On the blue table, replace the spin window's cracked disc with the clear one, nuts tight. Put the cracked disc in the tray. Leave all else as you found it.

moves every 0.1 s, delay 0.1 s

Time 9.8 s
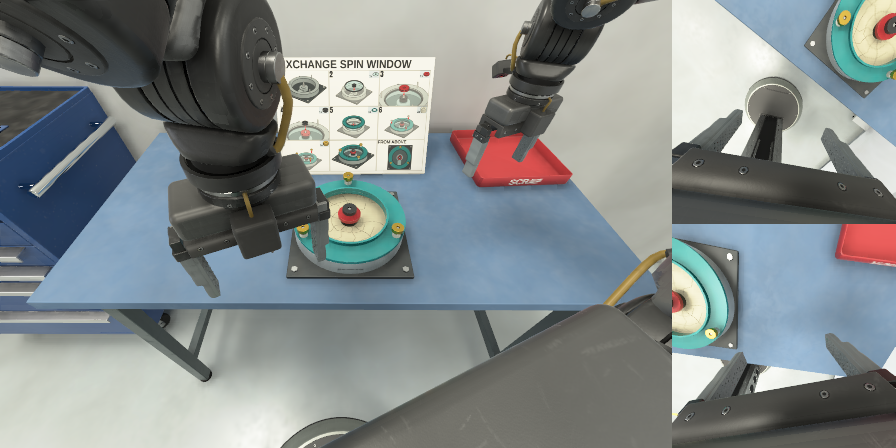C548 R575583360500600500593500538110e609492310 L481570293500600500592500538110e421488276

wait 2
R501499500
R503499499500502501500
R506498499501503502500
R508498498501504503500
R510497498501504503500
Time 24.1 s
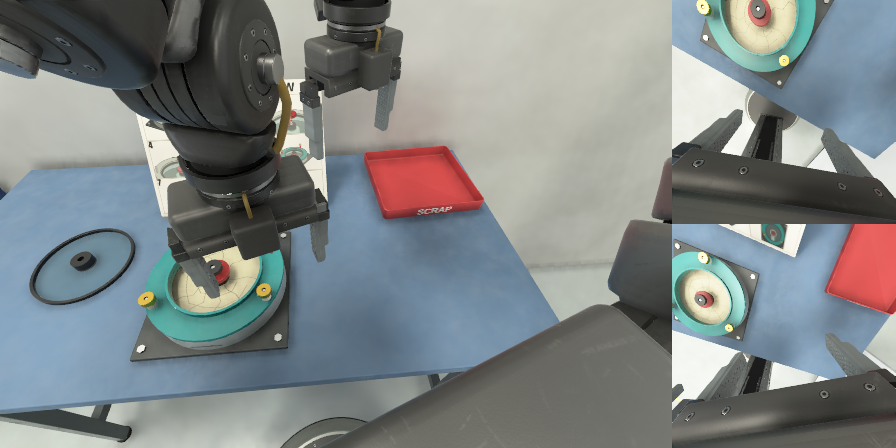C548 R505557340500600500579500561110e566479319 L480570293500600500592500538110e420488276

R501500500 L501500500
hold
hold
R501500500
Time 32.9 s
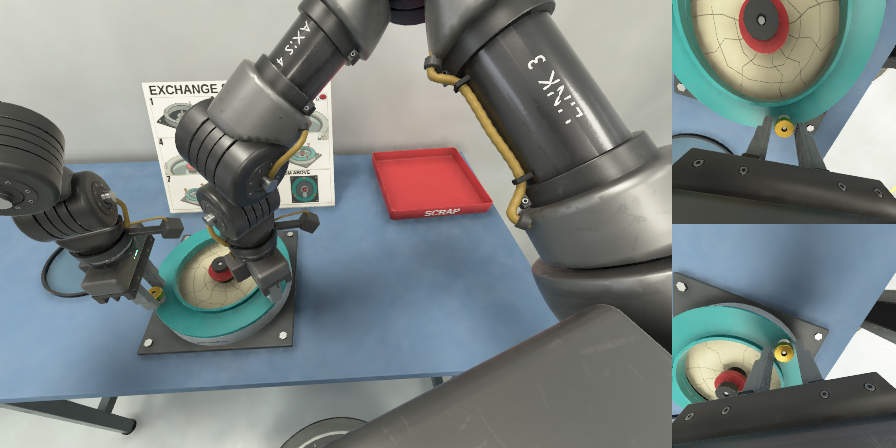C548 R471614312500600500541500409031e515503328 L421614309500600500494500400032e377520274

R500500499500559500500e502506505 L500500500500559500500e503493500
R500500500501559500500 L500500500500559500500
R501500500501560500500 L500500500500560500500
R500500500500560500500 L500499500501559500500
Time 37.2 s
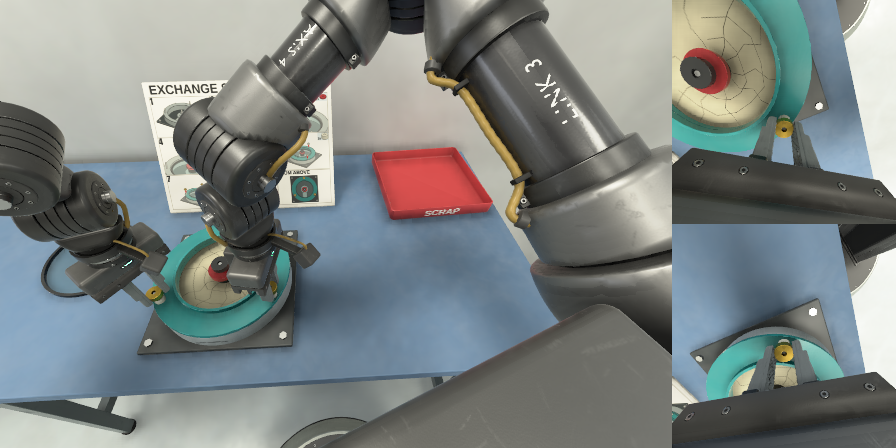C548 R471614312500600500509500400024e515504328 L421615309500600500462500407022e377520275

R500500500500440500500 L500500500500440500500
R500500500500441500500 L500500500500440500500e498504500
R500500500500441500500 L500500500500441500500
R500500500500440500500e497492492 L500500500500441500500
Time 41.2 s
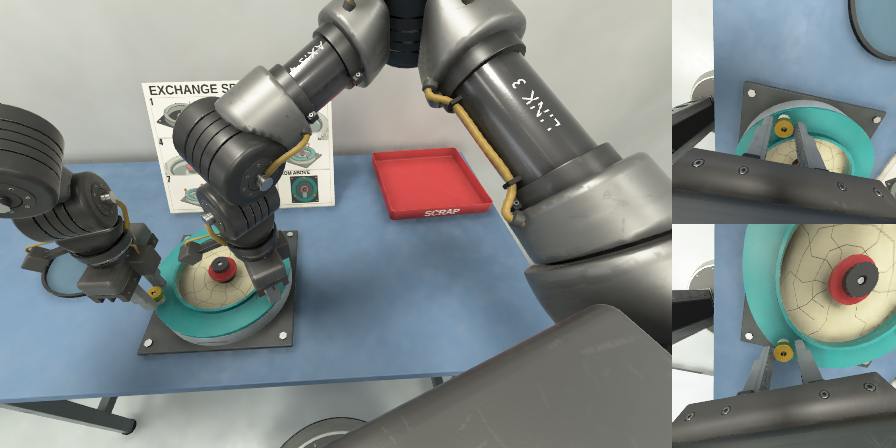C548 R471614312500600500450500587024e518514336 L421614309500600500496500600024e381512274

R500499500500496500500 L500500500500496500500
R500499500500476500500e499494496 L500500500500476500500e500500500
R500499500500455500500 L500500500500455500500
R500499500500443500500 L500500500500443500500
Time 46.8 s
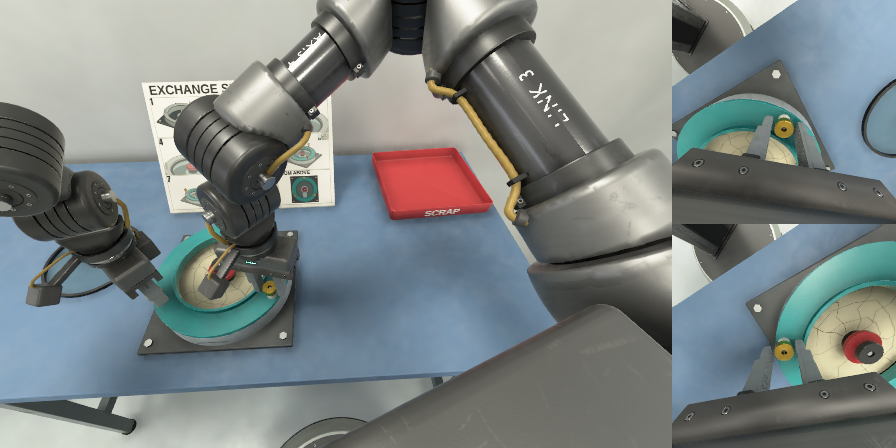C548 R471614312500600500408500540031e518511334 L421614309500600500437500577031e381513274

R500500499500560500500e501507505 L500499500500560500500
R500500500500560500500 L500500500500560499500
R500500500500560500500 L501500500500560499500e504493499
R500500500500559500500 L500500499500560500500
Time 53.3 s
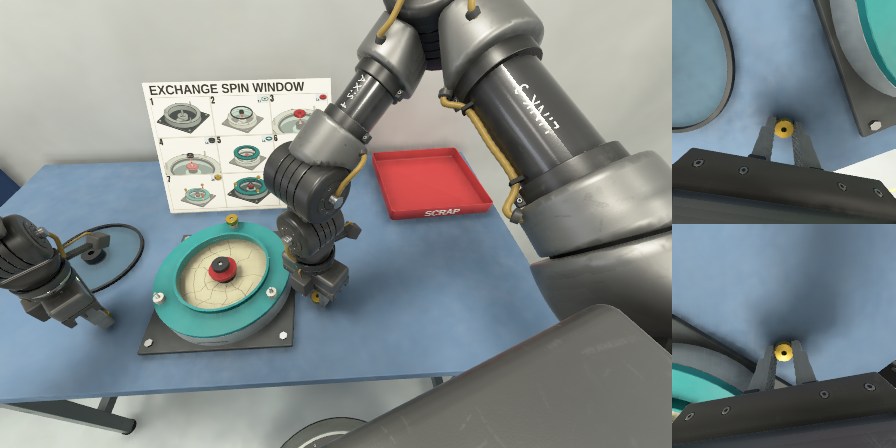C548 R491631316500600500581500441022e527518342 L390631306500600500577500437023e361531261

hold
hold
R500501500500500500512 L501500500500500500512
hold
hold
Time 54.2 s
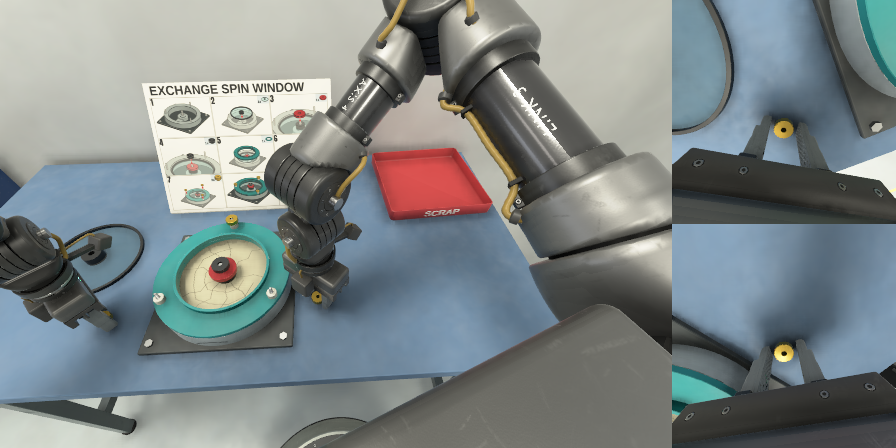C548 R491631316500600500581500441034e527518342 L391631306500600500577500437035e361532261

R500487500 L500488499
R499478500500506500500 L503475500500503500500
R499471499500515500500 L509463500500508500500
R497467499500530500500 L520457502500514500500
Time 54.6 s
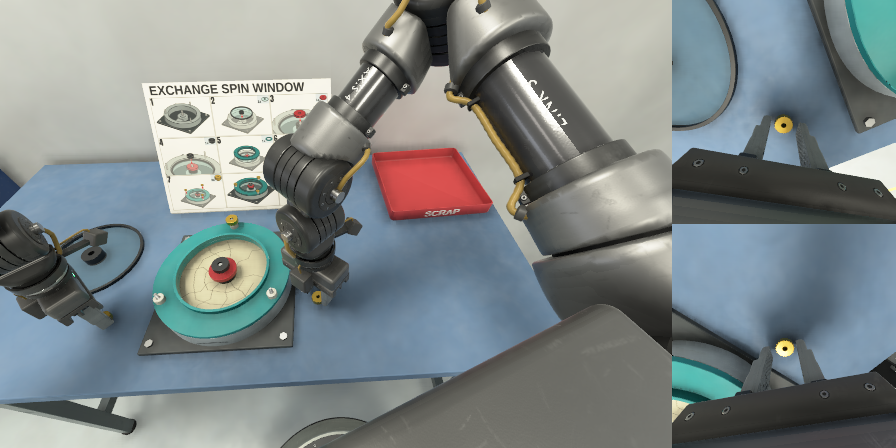C548 R491625316500600500577500437034e530512340 L391625306500600500576500435035e362526259

R494466498500545500500e508473487 L533457504500519500500
R490468498500554500494e503475485 L544466505499521501492
R484471497500558500500e498480486 L549477506499522501500
R478477495500559500500e490487488 L548489506500522500500
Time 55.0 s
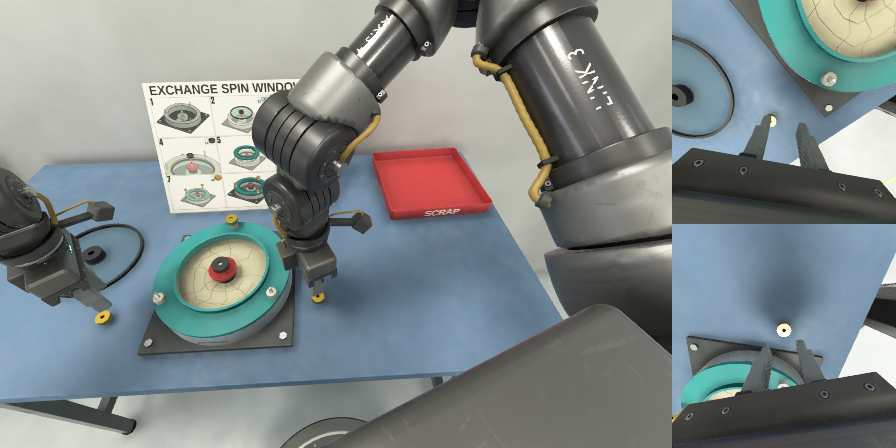C548 R487611316500600500525500403034e532502335 L405609307499600500556500417035e370515265

R473485494500559499500e482495490 L542500505500521499500
R469495493500557499500e476503492 L530511503500517499500
R468505493500554500500e473511495 L516520502500510499500
R474514494500542500500e475516499 L506522501
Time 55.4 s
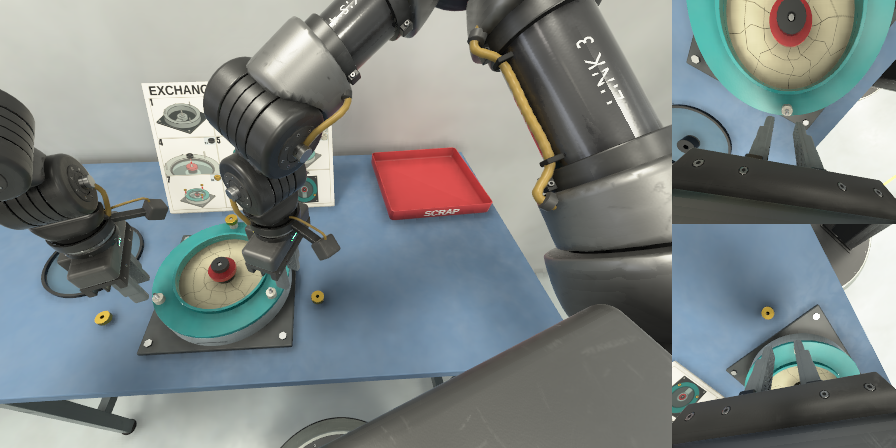C548 R476606313501600500447501415028e523502331 L420610309500600500532500405027e377516273

R485520497500524500500e481518503 L501518500
R495521499500509500500e487517504 L500513500500500500500
R499519499e492514504 L500509500
R500513499500500501500 L500505500500500500472
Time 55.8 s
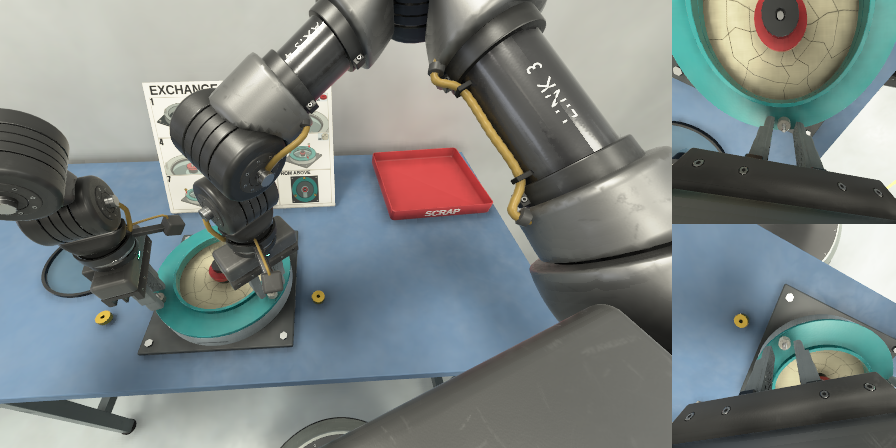C548 R471614312501600500424501436028e517509332 L421617309500600500531500405027e378520275

R500509500
R500505500500500500472
hold
hold
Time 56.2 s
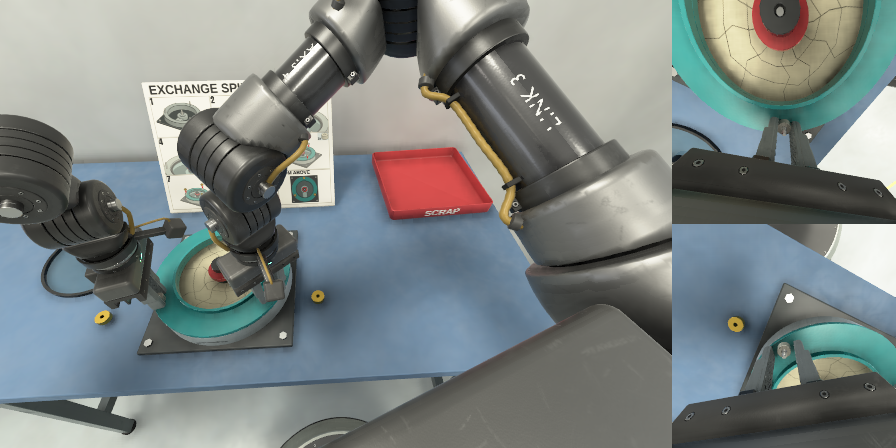C548 R471617312500600500424500436026e516511333 L421618309500600500531500405016e377521275

hold
hold
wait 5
R501493500 L500493500
R501485500 L500486500
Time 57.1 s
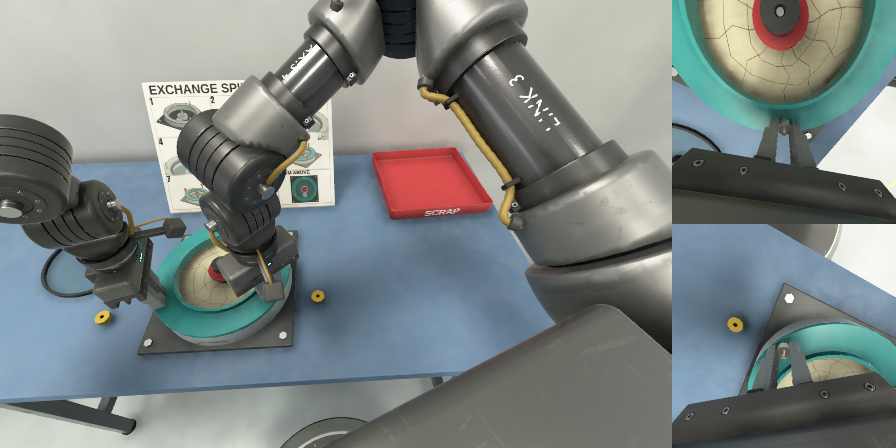C548 R471617312500600500424500436017e516510333 L421618309500600500531500405016e377520275

R501478499500501500500 L501479500
R502476499501504500500 L499477500500502501500e503482493
R509478495500518500500 L491479503500513500500e500482490
R518484491500534500500 L483484506500525500500
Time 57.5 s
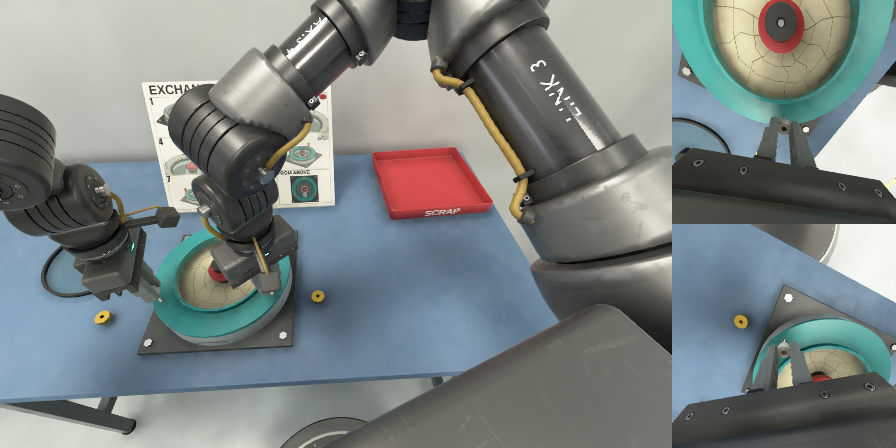C548 R471609312500600501421501439017e520504331 L420609309500600500529500404016e378514272

R526496486500548500500e516495505 L476491509500539500500
R529507484500555500500e511502506 L473497511500549500500
R528517485499558500500e506510509 L472504511500554500500
R525524487499558499500e499516510 L472508511501556500500
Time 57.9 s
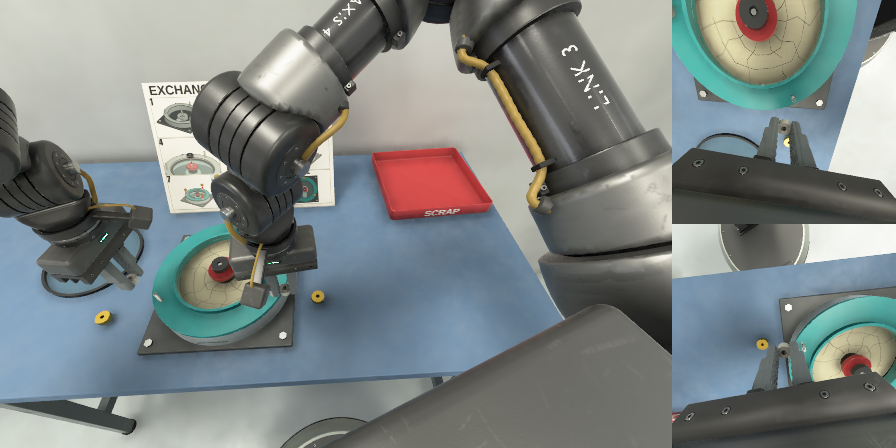C548 R481608306499600501400499502017e525504334 L411606313501600499472500404016e375512268

R520530490499558499500e493522510 L473512510501556501500
R514533492500555499500e488526509 L475515510501556500500e492513500
R508533495500541500500e487528508 L477519509501556500500e489521502
R504531497500525500500 L479523507500556500500e490523503
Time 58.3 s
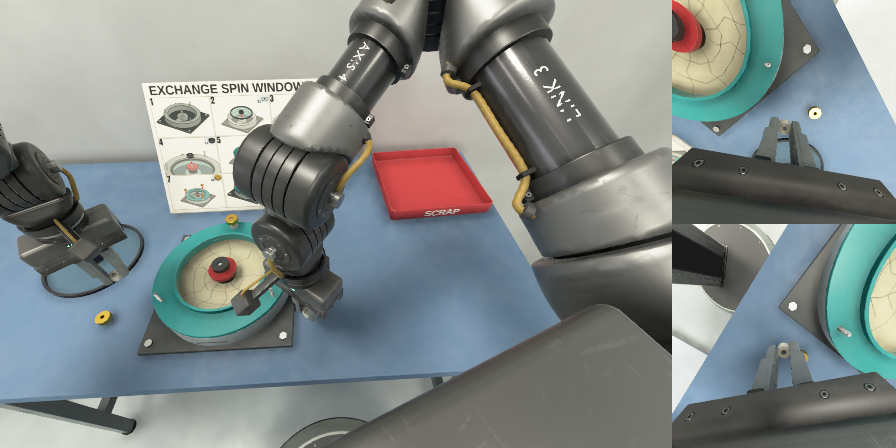C548 R489620302501600500431500572017e521515338 L400612317500600500412500452016e372517268

R501524499500511500500 L484525506501552501500e492524504
R501518500 L489527505501547501500e493523504
R500511500 L493528503501532500500
R500506500 L496526501500517500500
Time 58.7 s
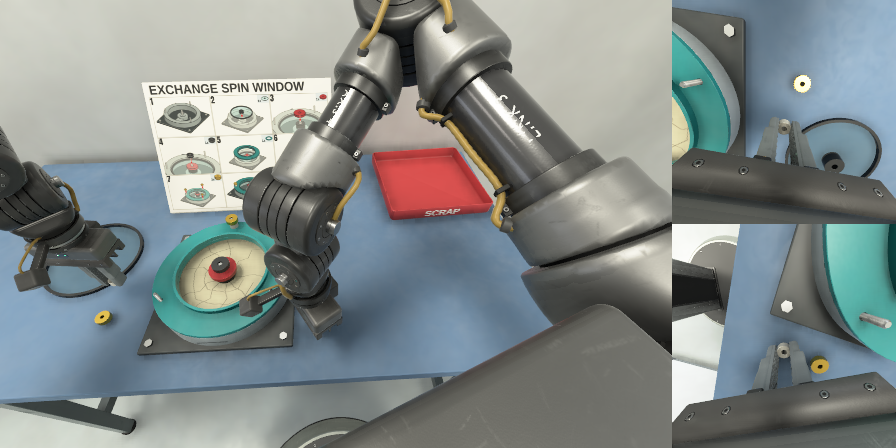C548 R489630302500600500442500582017e518522339 L394622319500600500402500519016e370525270

R500503500 L499521499
L500516500
L501510500
L501506500
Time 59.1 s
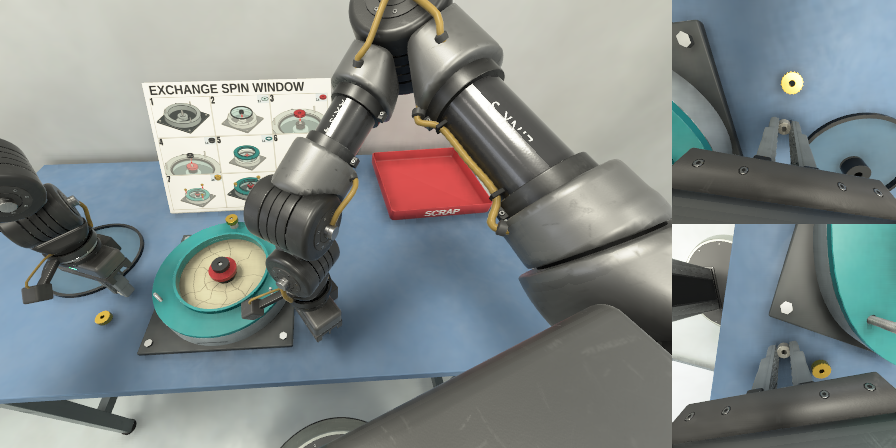C548 R489631302500600500442500581017e518523340 L393630320500600500404500527016e370530272

hold
L500501500
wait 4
R500501500
hold
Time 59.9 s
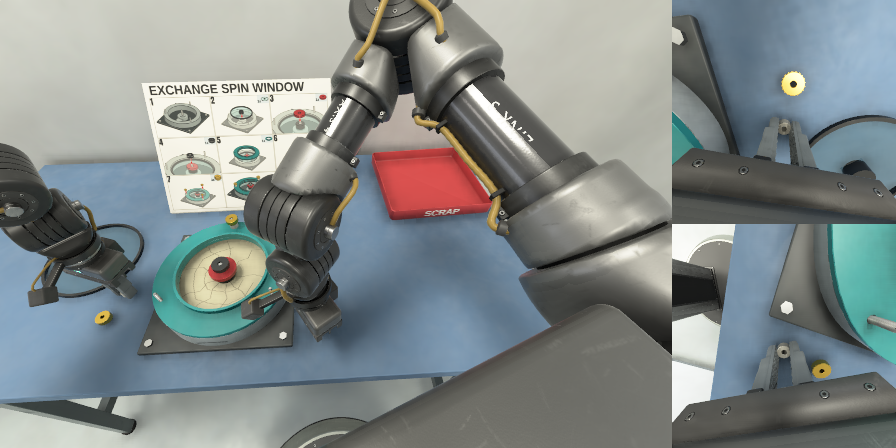C548 R489631302500600500442500581017e518523340 L393631320500600500404500527016e370531272

hold
hold
R500500500500500500512 L500500500500500500512
hold
hold
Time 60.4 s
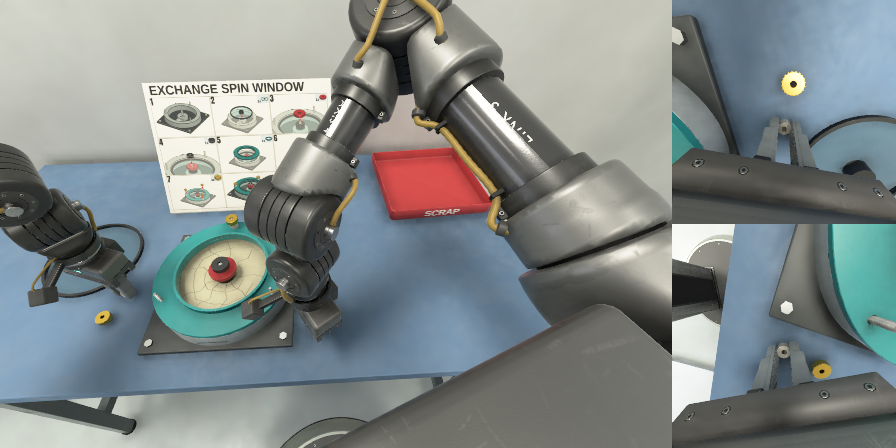C548 R489631302500600500442500581028e518523340 L393631320500600500404500527018e370531272

hold
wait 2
R500496500 L500496500
R500490500 L500489500
R501482502500503500507 L501476500500504500515
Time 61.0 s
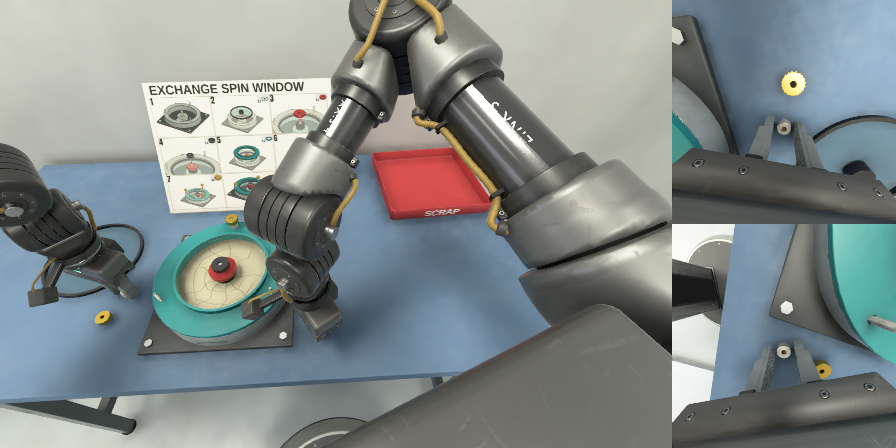C548 R489630302500600500442500581029e519521339 L393631320500600500404500527028e370529271

R504475505500508500500 L504463499500510500500
R510471512500516500500 L510454501500522500500
R517470523500527500500 L520451502500537500500
R522472531500534500500e549476504 L532455504500549500500e523462502
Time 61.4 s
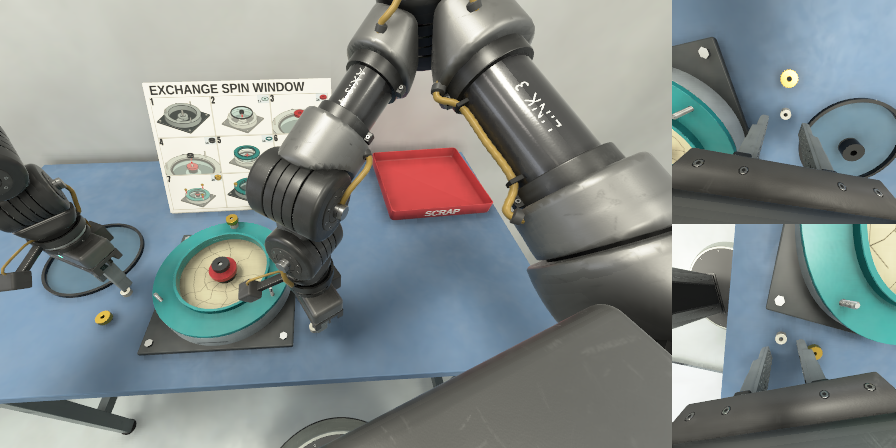C548 R492620305500600500455500589036e530512340 L396616320500600500412500547043e373518269

R524476534500537500500e550480503 L543463505500554500500e530465507
R522482530500537500500e543486502 L550476505499555500500
R518487525500538500500e536492501 L554486505500556500500
R513491519500534500500e526494500 L556495506500557500500
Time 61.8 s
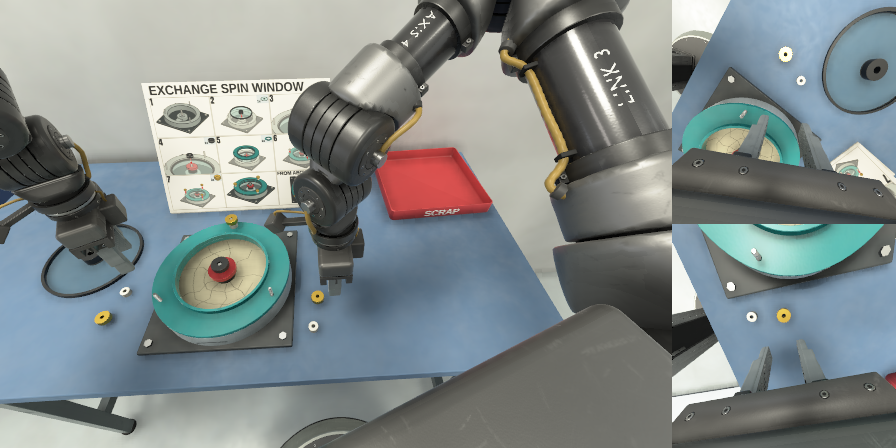C548 R501611318500600500506500600036e547506341 L413602322500600500468500595043e385506274

R509494514500528499500 L556503506500556500500
R505496509500518500500 L554509505500555500500
R502498504500509500500 L549515504500555499500
R501500500 L538519504500546499500
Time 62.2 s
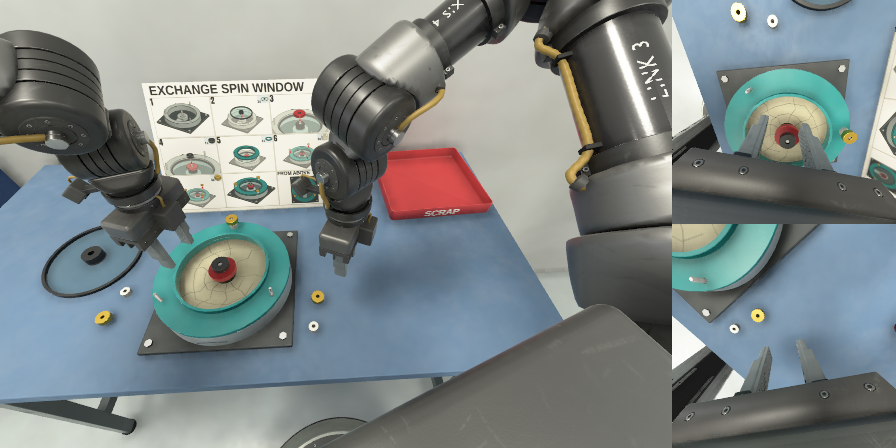C548 R504609323500600500539501592036e553505341 L435604324499600500544500590043e401505282

L525521503500533500500
L513520501500518500500
L505516500
L501512500
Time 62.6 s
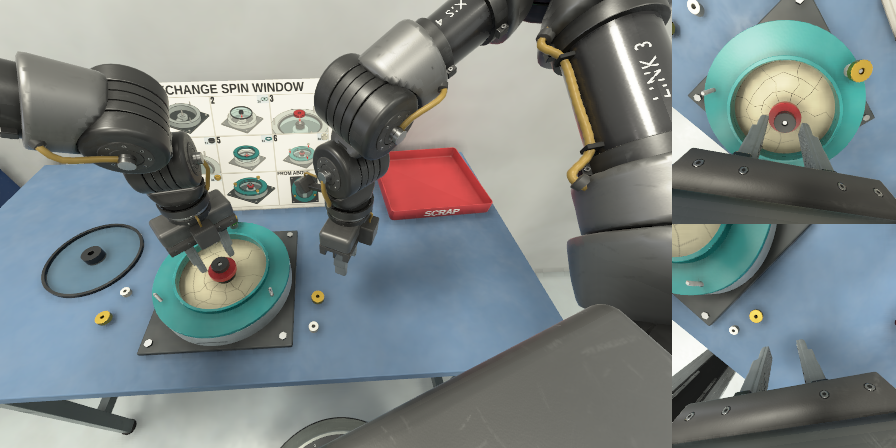C548 R504609323500600500540500592036e553505341 L445612325500600500576500564043e407509288

L500508500
L500505500500500500500
hold
hold
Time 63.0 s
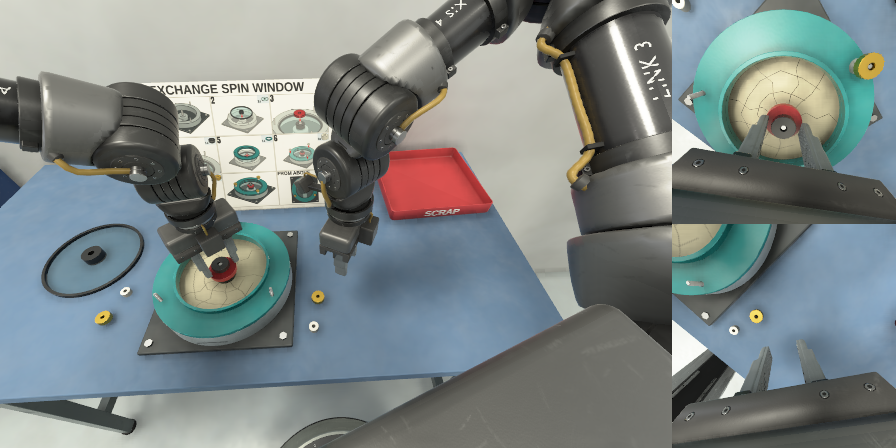C548 R504609323500600500540500592036e553505341 L445615325500600500577500564043e407510289

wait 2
L499500500500500500460
L500500500500500500460
L500500500500500500460
L500500500500500500462
hold
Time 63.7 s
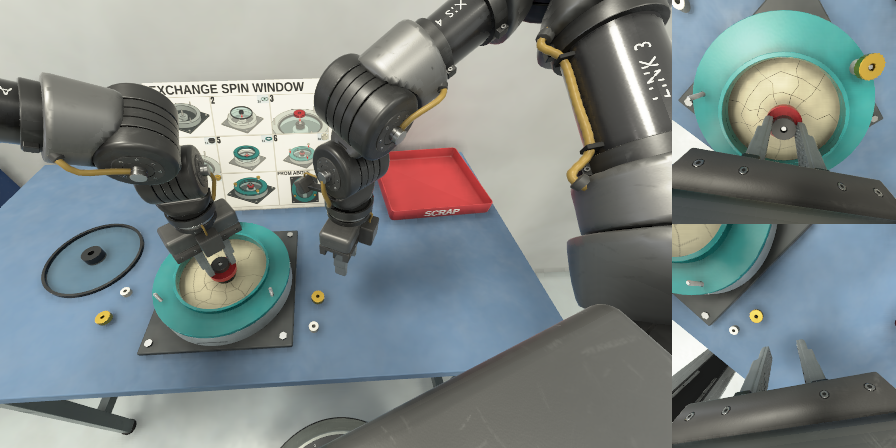C548 R504609323500600500540500592036e553505341 L445615325500600500577500564031e407511289

hold
L500500500500496500500
L500500500500477500500
L500499500500455500500e494506501
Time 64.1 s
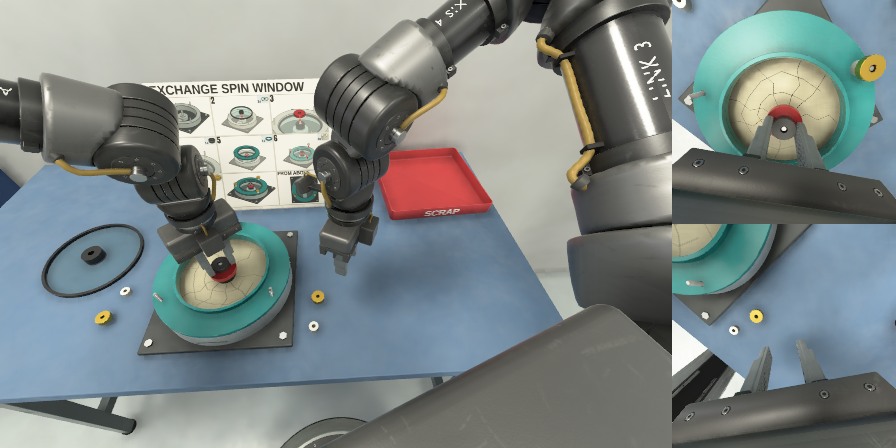C548 R504609323500600500540500592036e553505341 L445615325500600500569500572031e407511289

L500499500500442500500
L500500500500440500500
L500500500500440500500
L500500500500440500500
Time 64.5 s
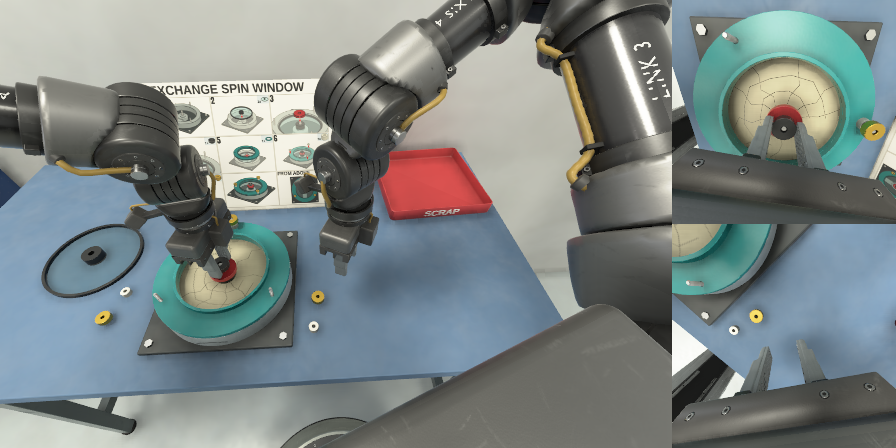C548 R504609323500600500540500592036e553505341 L445615325500600500494500600031e403516289

L500500500500440500500e495508501
L500500500500441500500
L500500500500441500500
L500500500500441500500
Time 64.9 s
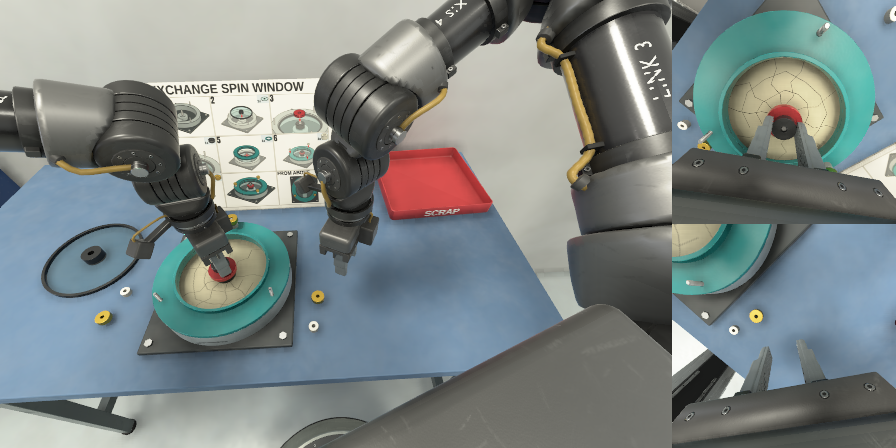C548 R504609323500600500540500592036e553505341 L445615325500600500422500562031e401519290

L500499500500440500500
L500499500500440500500
L500499500499441500500e498508502
L500499500499440500500e501501501
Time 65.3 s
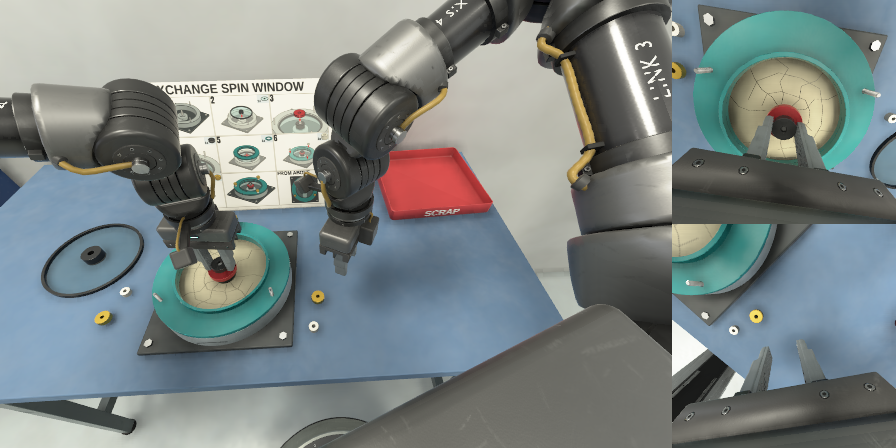C548 R504609323500600500540500592036e553505341 L445615325500600500401500484031e399524291

L500500500500440500500e502498500
L500500500500441501500
L500500500500440500500e502498500
L500500500500440500500
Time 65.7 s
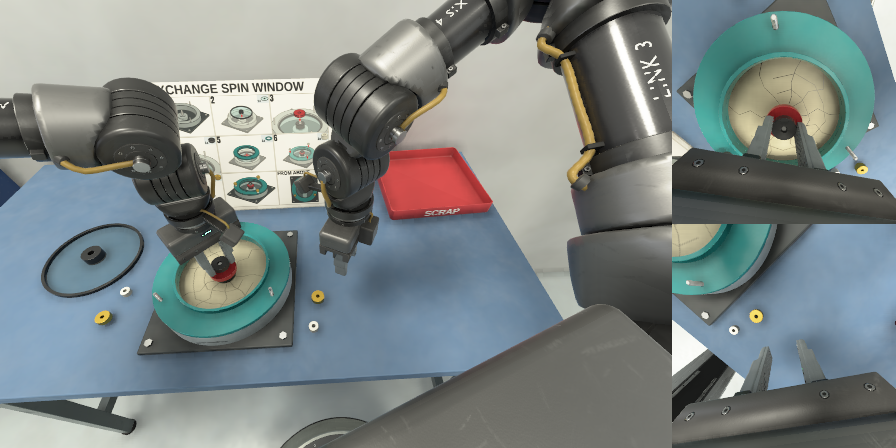C548 R504609323500600500540500592036e553505341 L445615325500600500446500416031e399524291

L500500500500441500500e500502501
L500500500500440500500e501498500
L500500500499440500500
L500500500499441500500e500501500
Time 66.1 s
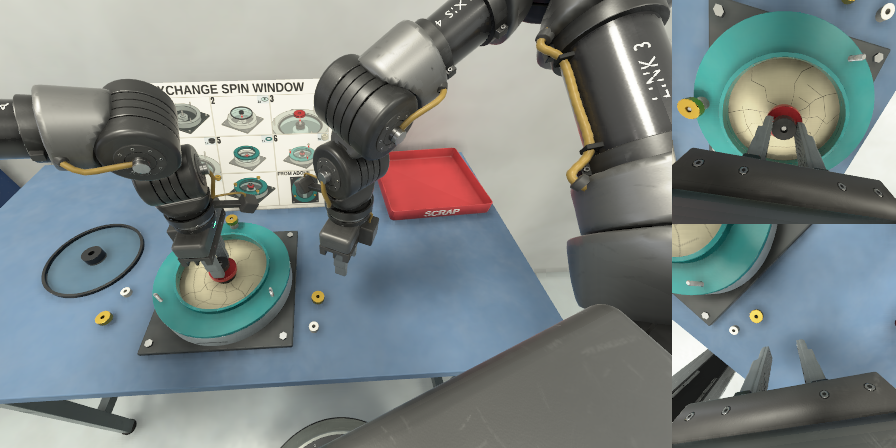C548 R504609323500600500540500592036e553505341 L445615325500600500526500403031e399524291

L500500500500440500500e501497499
L500500500500440500500
L500500500499440500500e498505501
L500499500500444500510e498505501
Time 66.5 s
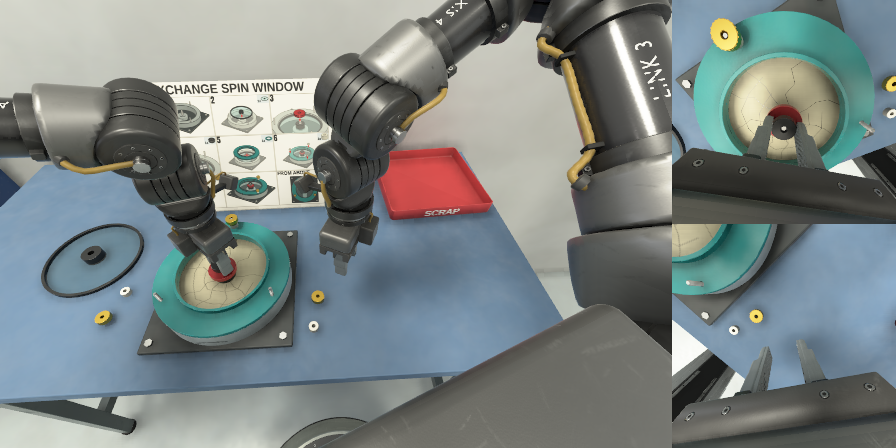C548 R504609323500600500540500592036e553505341 L445615325500600500590500455031e398524291

L500500500500464500508e500499500
L500500500500485499500
hold
L500500499500504500500
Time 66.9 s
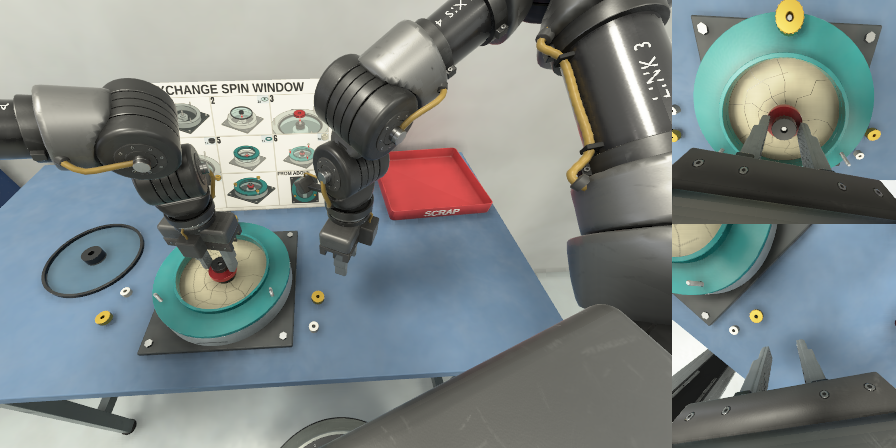C548 R504609323500600500540500592036e553505341 L445615325500600500599500487039e398525291

L500500500500524500500
L500499500500545500500
L501499500500558500500e506488498
L500500499500559500500
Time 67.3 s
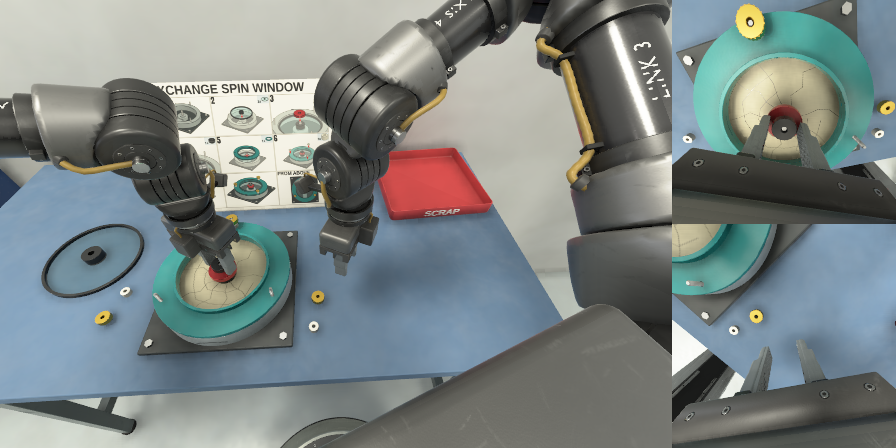C548 R504609323500600500540500592036e553505341 L445615325500600500580500440039e399522290

L500500500500560500500
L500499500500560500500e506488498
L500500500500560500500
L500500500500559500500
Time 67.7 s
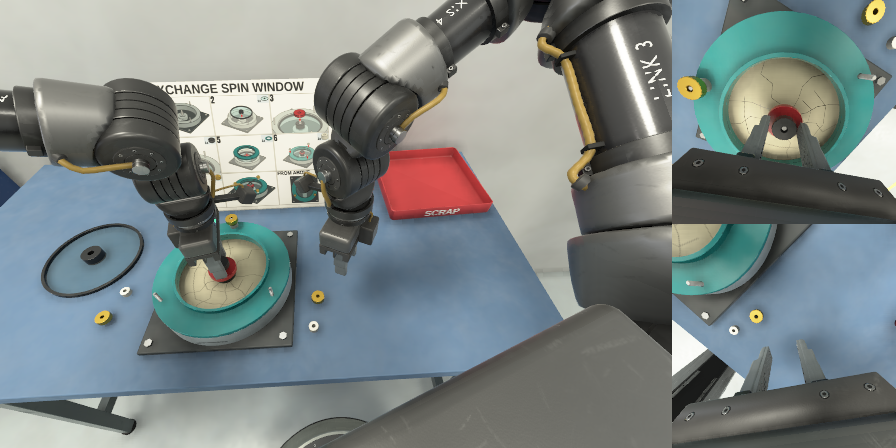C548 R504609323500600500540500592036e553505341 L445615325500600499508499400039e402517290

L500500500501559500500e505488497
L500499500501560500500
L500499499500561500500
L500500499500560500500e508489498
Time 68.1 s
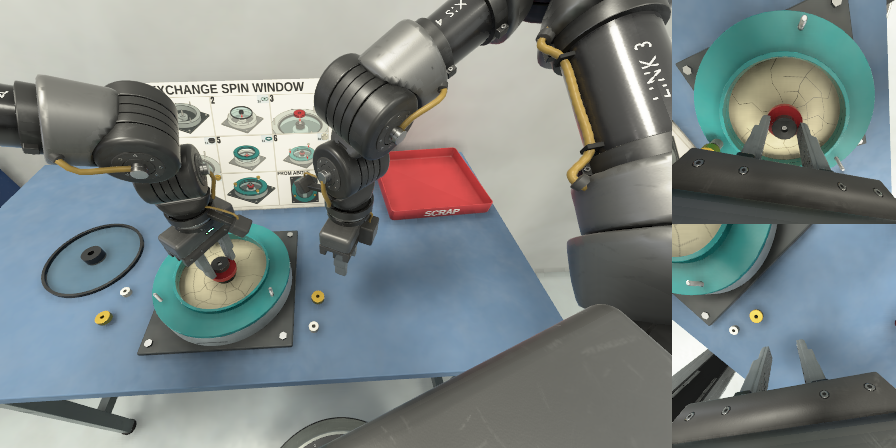C548 R504609323500600500540500592036e553505341 L445615325500600500431500428039e405513289

L500500500500559500500
L500500500500559500500
L500499500500560500500e509489497
L500500500500560500500e505493498
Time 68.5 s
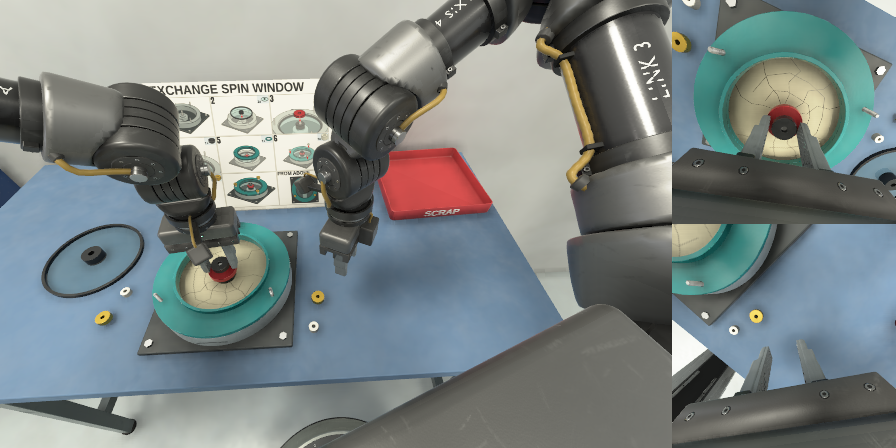C548 R504609323500600500540500592036e553505341 L445615325499600500400499503039e408509288

L500500500500559500500
L500500500500559499500e500499499
L500500500500559500500e497502500
L500500500500560500500
